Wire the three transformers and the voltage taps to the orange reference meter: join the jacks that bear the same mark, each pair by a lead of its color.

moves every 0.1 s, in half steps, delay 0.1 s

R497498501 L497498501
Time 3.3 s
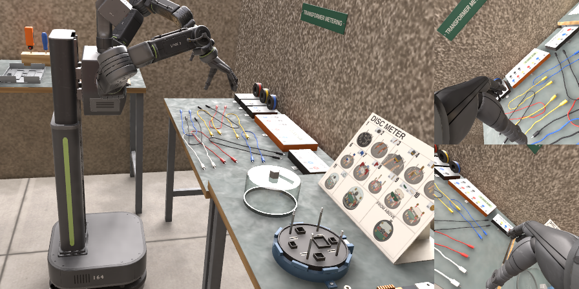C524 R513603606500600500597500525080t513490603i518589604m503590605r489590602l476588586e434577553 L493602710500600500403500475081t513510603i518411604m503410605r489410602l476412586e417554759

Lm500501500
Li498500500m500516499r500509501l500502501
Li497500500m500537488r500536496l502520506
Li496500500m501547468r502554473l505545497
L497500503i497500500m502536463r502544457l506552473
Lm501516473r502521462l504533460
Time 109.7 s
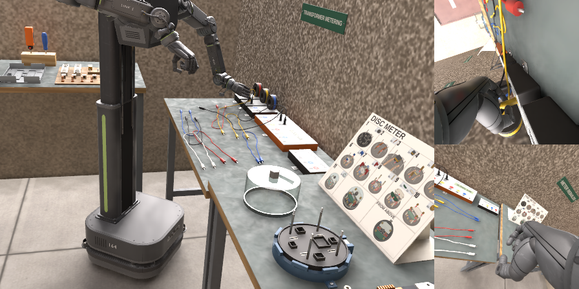C524 R481594604500600501598500480011t514522591i514556591m505537563r492534556l482533550e386531596 L561669798591541511483512598001t515469591i515448593m505463555r491464549l482466544e493582821

R491584564527514493500 L446446493499498502500i499496499m500500506r500501505
R492608565527514493500 L449420486499494508500i499497500r500501503l501501503
R491618562526514492500 L455400477497490516500l500500501
R493622558525514494500 L471396467497484525500r500500501l500500501
R491624558523514493500 L482404463494480532500
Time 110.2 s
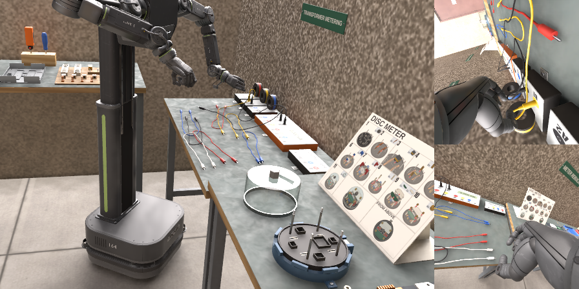C524 R480612617506598519596500471012t514522591i514556591m505537563r492534556l482533550e389540592 L552657796588545514478512597011t515477591i514444592m505463562r491466555l482467549e488569829

R492624556523512493500 L490414460492478536500
R492624556522512490500 L492420459490478537500
R493624558522512490500 L492424459488478536500
R492624560522512490500 L492424459486476535500
R492622560522512490500 L491426461484476535500
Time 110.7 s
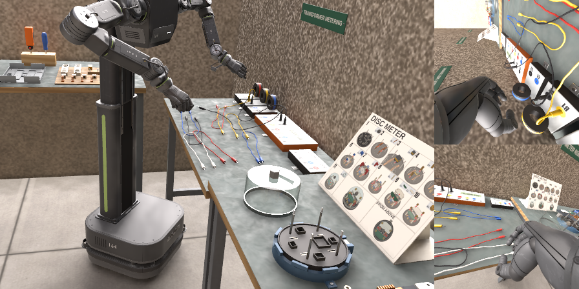C524 R480639630514593535592500462012t514522591i514556591m505537563r492534556l482533550e397560590 L549639788570566525460508591011t515477591i514444592m505463562r491466555l482467550e482550834

R492618556520512489500 L491426461484476535500
R493602545516512490500 L493428462482476534500
R493582534512508492500 L492430464481474533500
R494550519 L492432464478474534500
R496522509503502499500 L492432465479474532500e497458492
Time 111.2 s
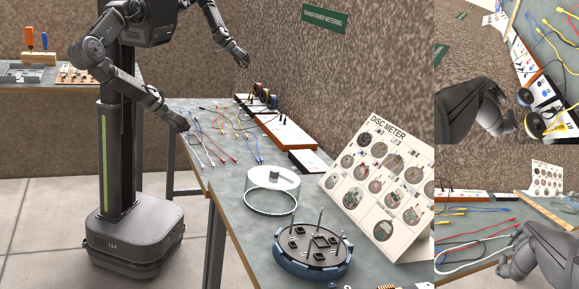C524 R479662641524585546589500454012t514522591i514556591m505537563r492534556l482533550e399582595 L547624780546584527442506581011t515477591i514444592m505463563r491466555l482467550e480539833

L493430466477474531500
L493430466475474530500
L492432465473474530500
L492432465474474528500
L492434465473474525500
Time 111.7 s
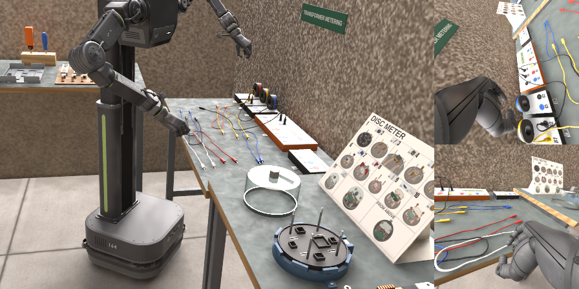C524 R479665643525585547589500454012t514522591i514556591m505537563r492534556l482533550e399584596 L545609772521596518426503568011t515477591i514444592m505463563r491466555l482467550e479529831

L493436468473474525500
L493446473476476520500e494478495
L494458480482482516500e495488498
L494474489487490509500
hold
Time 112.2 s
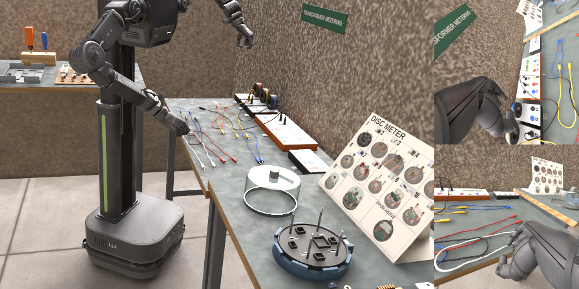C524 R479665642525585547589500454012t514522591i514556591m505537563r492534556l482533550e399584596 L543597765502600503415501553011t515477591i514444592m505463563r491466555l482467550e478523829

L498494499497498501500
hold
hold
L497500501
hold
R498500499
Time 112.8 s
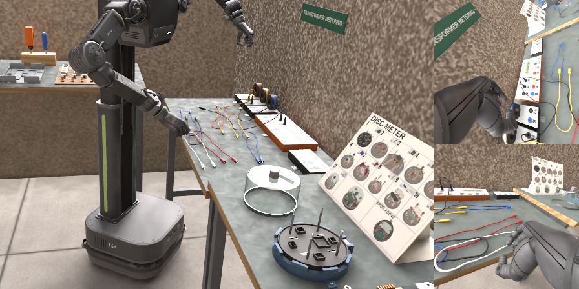C524 R479665642525585547589500454012t514522591i514556591m505537563r492534556l482533550e399584596 L543595764500600500414500551011t515477591i514444592m505463563r491466555l482467550e478523829

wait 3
B500500502
B500500506
B500500514
B500500522
B500500529
